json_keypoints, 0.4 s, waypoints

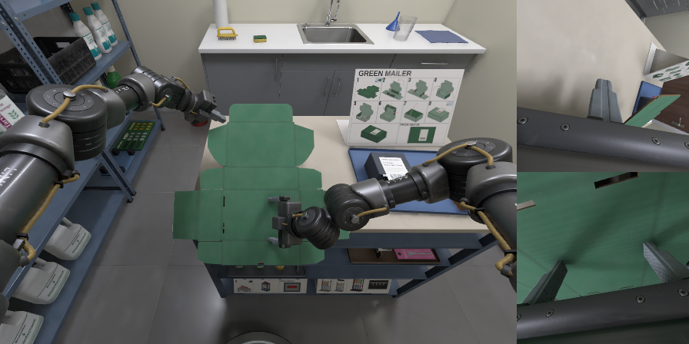R 478 -43 913, 53 43 -74, -81 1 -58, 109. L 804 130 1053, 37 -62 -69, 0 -74 67, 0. Base. Head 0 48. Camera 126 0 1521, 67 0 -74, 0 -100 0
{"right": {"points": [415.3, -94.8, 1001.0, 531.1, -43.7, 950.3, 425.6, -43.0, 875.3]}, "left": {"points": [760.3, 204.6, 1135.7, 804.4, 122.3, 1059.6, 804.4, 137.2, 1046.2]}, "base": [0.0, 0.0, 0.000], "head": [-0.001, 0.839]}

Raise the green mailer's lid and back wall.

{"right": {"points": [417.7, -95.0, 995.1, 534.3, -44.5, 945.3, 429.1, -44.3, 868.9]}, "left": {"points": [766.7, 164.1, 1130.1, 811.0, 82.0, 1053.9, 811.0, 96.8, 1040.5]}, "base": [-0.1, 0.0, 0.001]}
